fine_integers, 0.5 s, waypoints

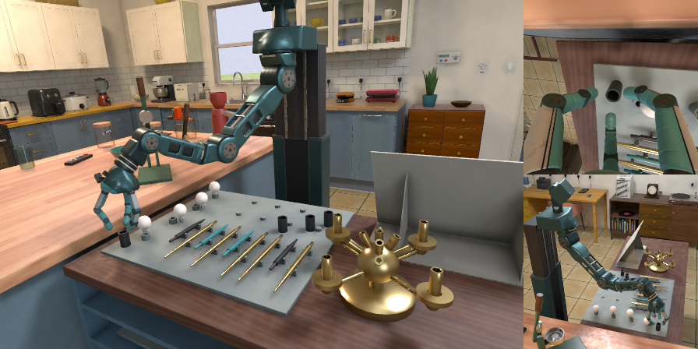R 690 -196 77, 20 1 -98, -86 47 -17, 46, tips 0 -31 152, 27 16 153, -27 16 152. Base. Camera 1226 582 481, -82 -48 -31, -49 87 -6
68975,-19648,7747,-15200,25454,-1417,4579,0,-3101,15236,2704,1561,15251,-2716,1568,15240,0,0,0

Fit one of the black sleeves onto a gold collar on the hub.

68966,-19616,4244,-15179,25388,-1568,4634,0,-3123,15243,2746,1555,15260,-2760,1562,15249,13,0,6
